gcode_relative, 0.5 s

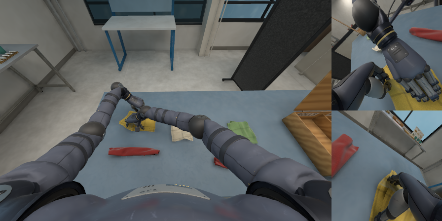R 486 215 14, 0 1 -100, 23 97 1, 96, tips 15 -11 123, 21 105 124, 4 106 125, -13 107 122, -28 103 103. L 579 190 61, 0 0 -100, 23 97 0, 0, tips 17 -44 122, 20 -59 125, 4 -57 124, -12 -55 122, -28 -57 110. Base. Head 0 54. Camera 123 0 714, 58 0 -81, 0 -100 0

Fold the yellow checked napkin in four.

T1 G91 G1 X-2.8 Y-0.2 Z24.6 A0.0 B0.0 C0.0 S80.8
T1 M100 (thumb) 0.0 11.1 1.0
T1 M100 (index) 0.0 -9.3 0.6
T1 M100 (middle) -0.1 -13.1 -1.1
T1 M100 (ring) -0.1 -12.0 0.0
T1 M100 (little) 0.5 -7.3 3.6
